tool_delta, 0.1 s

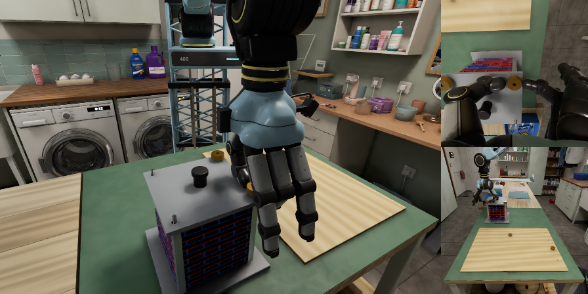R 57 239 313, 0 100 0, 38 0 -92, 29, tips 0 -28 157, 30 94 176, 0 24 160, -30 97 176. Base. Camera 413, 0 44 90, 100 -1 0

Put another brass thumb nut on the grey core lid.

R501500500500501453504t500498500i500506497m500502500r500506497 B500500500
